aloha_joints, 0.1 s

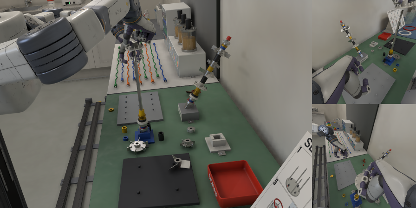R joints 106 38 -88 107 109 -53 34, 473 17 353, -29 32 -90, 72 69 2, 8, tips 18 31 106, 18 63 108, 6 45 63, -10 43 56, -22 42 51. L joints 52 87 -56 117 111 -49 4, 444 288 202, -19 -41 -89, -91 42 0, 13, tips 18 -27 107, 17 -67 108, 6 -44 74, -10 -40 66, -22 -39 59. Torso joints 653. Camera 491 -976 612, 3 90 -43, 99 -8 -9
[0.909, 1.524, -0.970, 2.044, 1.946, -0.852, 0.066, 0.14, 0.018, -0.027, 0.107, 0.017, -0.067, 0.108, 0.006, -0.044, 0.074, -0.010, -0.040, 0.066, -0.022, -0.039, 0.059, 1.859, 0.665, -1.540, 1.867, 1.898, -0.921, 0.594, 0.09, 0.018, 0.031, 0.106, 0.018, 0.063, 0.108, 0.006, 0.045, 0.063, -0.010, 0.043, 0.056, -0.022, 0.042, 0.051, 0.653]

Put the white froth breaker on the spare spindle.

[0.909, 1.523, -0.969, 2.044, 1.945, -0.852, 0.067, 0.14, 0.018, -0.027, 0.107, 0.018, -0.067, 0.108, 0.006, -0.044, 0.074, -0.010, -0.040, 0.066, -0.021, -0.040, 0.059, 1.852, 0.662, -1.547, 1.881, 1.880, -0.907, 0.611, 0.00, 0.018, 0.037, 0.104, 0.019, 0.055, 0.104, 0.006, 0.045, 0.063, -0.011, 0.043, 0.056, -0.022, 0.042, 0.051, 0.653]
